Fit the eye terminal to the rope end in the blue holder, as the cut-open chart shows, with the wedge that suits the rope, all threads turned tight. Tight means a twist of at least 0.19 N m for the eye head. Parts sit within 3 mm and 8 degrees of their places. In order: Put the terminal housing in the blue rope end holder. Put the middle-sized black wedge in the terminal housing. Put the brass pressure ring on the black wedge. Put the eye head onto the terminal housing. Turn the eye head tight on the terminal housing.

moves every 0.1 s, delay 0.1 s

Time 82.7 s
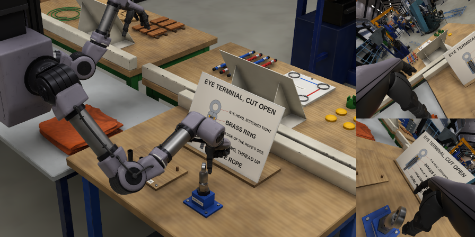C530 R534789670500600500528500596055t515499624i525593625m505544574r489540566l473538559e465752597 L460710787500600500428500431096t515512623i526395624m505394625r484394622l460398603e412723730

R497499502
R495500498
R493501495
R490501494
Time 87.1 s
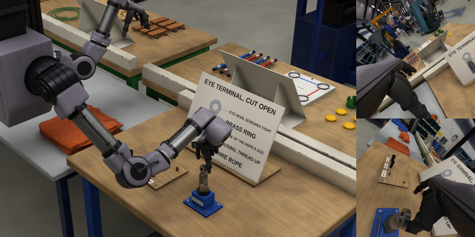C530 R526790670500600500475500597050t511503624i525593625m505544574r489540566l473538559e469752602 L460710787500600500428500431096t515512623i526395624m505394625r484394622l460398603e412723730

R480501505500497500500
R484501513500497501500t504498500
R493500519t505501501
R501500521501498500500t505503501
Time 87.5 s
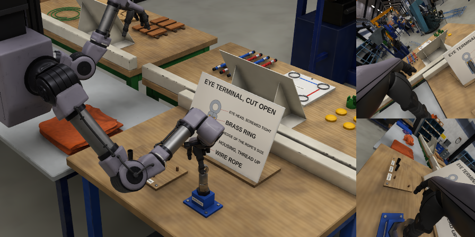C530 R518791672500600500470501595059t512494623i525593625m505544574r489540566l473538559e466753600 L460710787500600500428500431096t515512623i526395624m505394625r484394622l460398603e412723730

R511500517501498500500t503505501
R518500510500498500500t500508501
R521500500t496508501
R521501491500498499500t494505501
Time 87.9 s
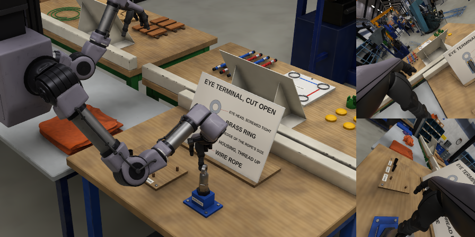C530 R522791677500600500469500595054t524500625i525593625m505544574r489540566l473538559e467755609 L459710787500600500428500431096t515512623i526395624m505394625r484394622l460398603e412723730

R513501485t492499500
R505501484t492495499
R499501487t494493499
R498501491t497493499
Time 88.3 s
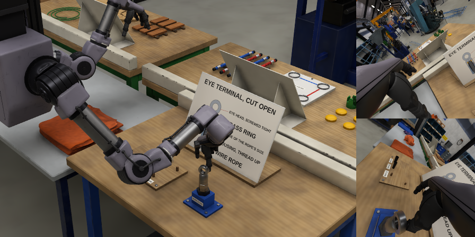C530 R526791673501600500467501595049t513505625i525593625m505544574r489540566l473538559e470753608 L460710787500600500428500431096t515512623i526395624m505394625r484394622l460398603e412723730

Rt500493499
Rt502494499
Rt503495499
R500500499
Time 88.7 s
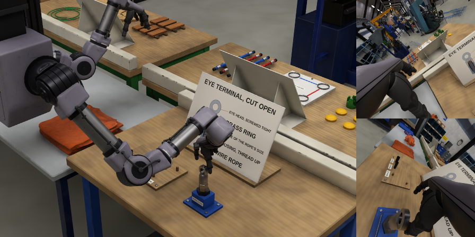C530 R526791671501600500467500594054t511500624i525593625m505544574r489540566l473538559e470752605 L460710787500600500428500431096t515512623i526395624m505394625r484394622l460398603e412723730

Rt503496500
Rt503500500i500498500
R503499499500499500500t503505500i500494500
R507497498i499494500
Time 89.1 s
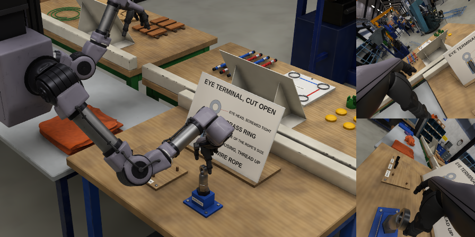C530 R526791671501600500467500594054t513499624i525592625m505544574r489540566l473538559e470752605 L460710787500600500428500431096t515512623i526395624m505394625r484394622l460398603e412723730

R506497494500496500500t501506500i499494500
R502497489500492500500t500506500i499494500
R499499485500490500500t500506500i499494500
R498499485500490500500t500505500i499494500
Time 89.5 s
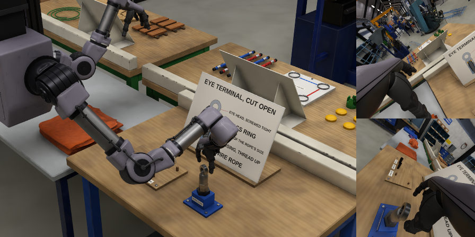C530 R528790668501600500459500591042t515507624i524583625m505544574r489540566l473538559e472750605 L460710787500600500428500431096t515512623i526395624m505394625r484394622l460398603e412723730

R497500487500490501500t500504500i499495500
R497499489500491501500t500504500i500495500
R498499493500494500500t500504500i500495500
R499500497i500495500
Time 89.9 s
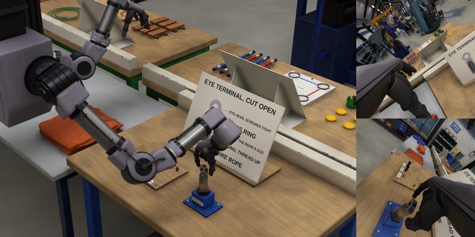C530 R527789662500600500447500585033t515512624i523577625m505544574r489540566l473538559e474748603 L460710787500600500428500431096t515512623i526395624m505394625r484394622l460398603e412723730

Rt500504500i500495500
Rt500504500i500496500
Rt500504500i500496500
Rt500504500i500501500
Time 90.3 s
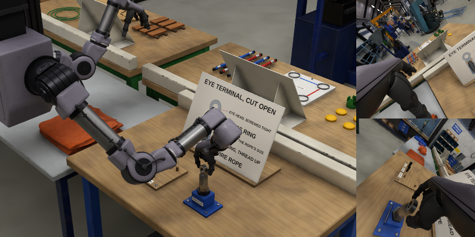C530 R526790662500600500447500585026t515517624i523572626m505544574r489540566l473538559e474748602 L460710787500600500428500431096t515512623i526395624m505394625r484394622l460398603e412723730

Rt500504500i500501500
Rt500504500
Rt500504500
Rt500504500
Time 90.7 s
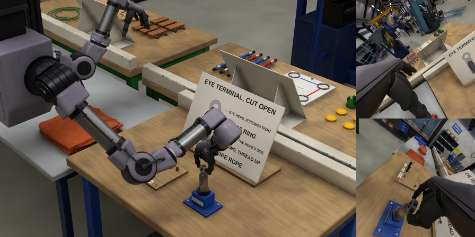C530 R526790662500600500447500585022t515521624i523572626m505544574r489540566l473538559e474748602 L460710787500600500428500431096t515512623i526395624m505394625r484394622l460398603e412723730

Rt500504500
Ri500495499
Rt501514497i499484496m500500498r500501498l500500499
Rt502525492i498474491m500500497r500500497l500500497
Rt503530489i498471489m500500497r500500497
R500500500500503500500t504530489i497471489m500500497r500500497l500500498
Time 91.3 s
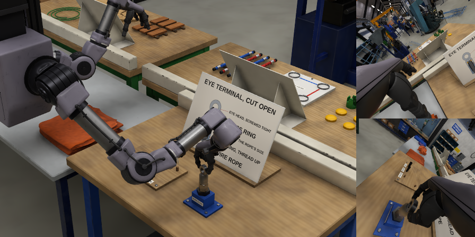C530 R526790662500600500447500585017t514524624i523570625m505544572r489540564l473538558e474748602 L460710787500600500428500431096t515512623i526395624m505394625r484394622l460398603e412723730

R500500500500509500500m500500497r500500497l500500498
R501500500500514500500t506529490m500500497r500500497l500500498
R501500500500518500500t508528490m500500497r500501497l500500498
R501500500500520500500
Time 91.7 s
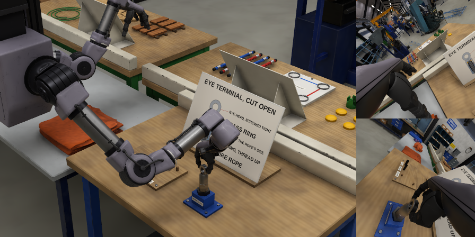C530 R526790662500600500457500590016t511526623i523570625m505544568r489540560l473538555e472748599 L460710787500600500428500431096t515512623i526395624m505394625r484394622l460398603e412723730

R501500499500520500500t508529490m500500497r500501498l500501498
R500500500501519500500
R500500500501517500500m500500497r500501498l500501498
R500500500500516500500
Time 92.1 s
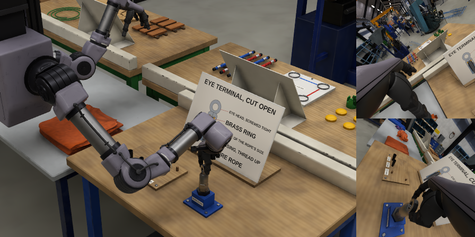C530 R527790662500600500483500599016t512526624i522569625m505544565r488541557l473538553e469746591 L460710787500600500428500431096t515512623i526395624m505394625r484394622l460398603e412723730

R501500500500515500500
R500500500500515499500t508529490m500501499r500501500l500501499
R500500500500516499500
R500500500500516500500
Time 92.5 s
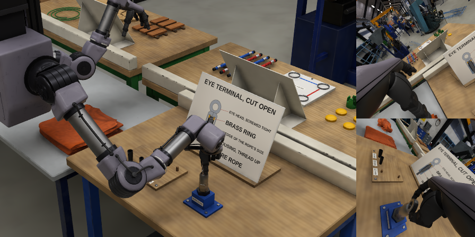C530 R527790662500600500506500600016t512526624i522569625m505544563r488542556l472539551e466746585 L460710787500600500428500431096t515512623i526395624m505394625r484394622l460398603e412723730

R501500499500515500500
R501500499500516500500
R500500500500516500500
R500500500500516500500
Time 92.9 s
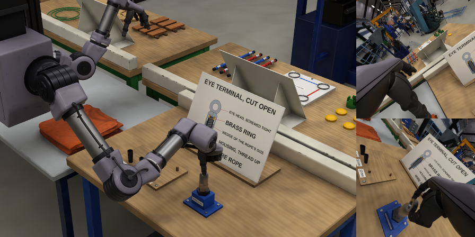C530 R527790661500600500529500596017t513526624i522569625m505545562r488543556l472540551e463747582 L460710787500600500428500431096t515512623i526395624m505394625r484394622l460398603e412723730

R500500500500515499500
R500500500500515499500t508530490l500501500
R500500500500515500500
R500500500500515500500
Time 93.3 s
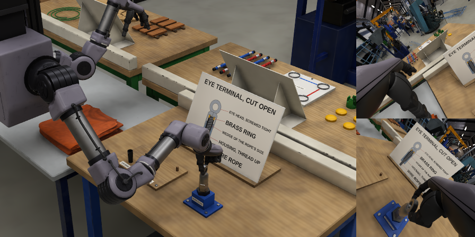C530 R527790661500600500550500587017t513526624i522569625m505545562r488543556l472540551e459750582 L460710787500600500428500431096t515512623i526395624m505394625r484394622l460398603e412723730

R500500500500516500500
R500500500500516500500
R500500500500515500500
R500500500500515499500
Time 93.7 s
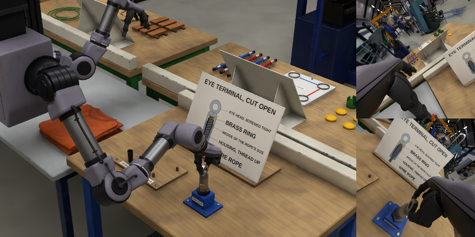C530 R527790661500600500568500573017t514525624i522569625m505545562r488543556l472541551e455754585 L460710787500600500428500431096t515512623i526395624m505394625r484394622l460398603e412723730

R500500500500516499500
R500500500500516500500
R500500500500516500500t508530489
R500500500500515500500
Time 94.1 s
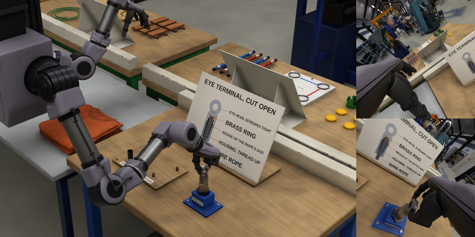C530 R526790661500600500583500556017t514525624i522569625m505545562r488543556l472541551e450759591 L459710787500600500428500431096t515512623i526395624m505394625r484394622l460398603e412723730

R500500500500515500500
R500500500500515500500
R500500500500516499500
R500500500499516499500
